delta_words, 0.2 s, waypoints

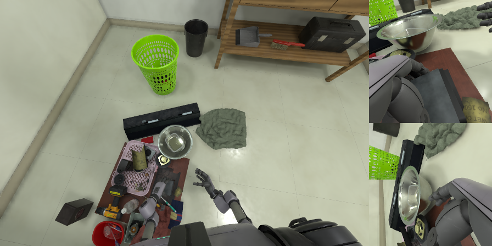R 81 927 -35, -94 -4 34, 24 63 74, 96, tips 15 -10 124, 26 103 125, 5 103 125, -16 103 122, -39 99 105. L -120 1037 -112, 40 92 -4, -9 -1 -100, 89, tips 5 6 123, 25 -100 125, 5 -97 126, -15 -96 122, -36 -86 110. Base. Head -9 69. Camera 1104, 0 93 36, 100 0 0

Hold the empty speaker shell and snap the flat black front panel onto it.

R right 0t500499500i500500500m500500500r500500500l500501500 L down 4 tipaway 0 close 15t505456500i498525502m501524498r501506500l499499499 B500500500 E500500
